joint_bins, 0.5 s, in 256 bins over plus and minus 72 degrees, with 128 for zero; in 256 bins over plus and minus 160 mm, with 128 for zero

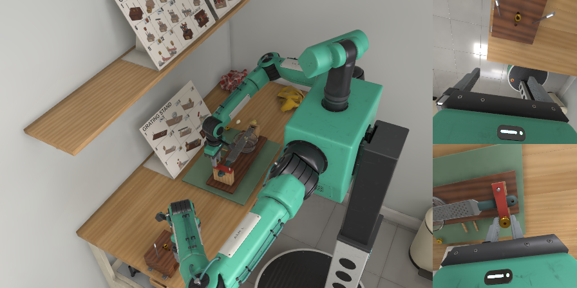R joints 75 22 -104 94 73 -72 -106, 538 -47 143, 0 0 -100, -5 100 0, 25. L joints 31 82 -58 127 68 -74 46, 379 406 201, -1 0 -100, 1 -100 0, 110. Torso joints 841. Base. Camera -179 1010 1483, 40 -60 -69, -86 -51 -6

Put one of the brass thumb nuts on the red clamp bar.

127 127 128 127 127 129 128 44 128 128 128 128 128 128 128 255 128 128 128 128
